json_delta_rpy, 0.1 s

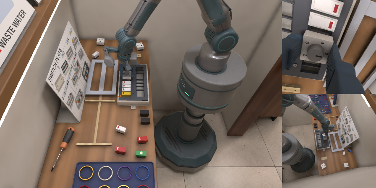R 486 -153 935, 3 -16 -99, 91 -40 9, 44. Base. Camera 766 616 1731, -30 -57 -76, -91 42 4

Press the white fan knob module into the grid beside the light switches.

{"arm": {"position": {"x": 0.3, "y": 0.7, "z": -3.6}, "rotation": {"roll": 0.4, "pitch": 0.2, "yaw": 0.0}, "grip": 0.37}}
